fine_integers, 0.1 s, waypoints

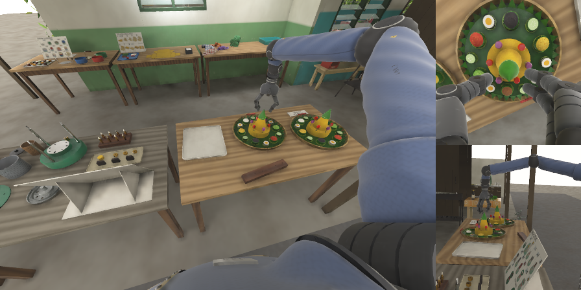R 922 -536 995, 0 0 -100, 57 82 0, 57, tips 0 -40 177, 15 39 178, -15 39 178. Base. Camera 132 -22 1553, 68 -16 -72, -23 -97 0
92159,-53641,99468,-9459,-29949,2,5652,0,-4033,17660,1517,3862,17799,-1517,3876,17827,0,0,0

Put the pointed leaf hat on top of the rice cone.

90864,-53208,102618,-9488,-29907,25,9696,0,-6433,17660,1517,6262,17799,-1517,6276,17827,-4,1,0
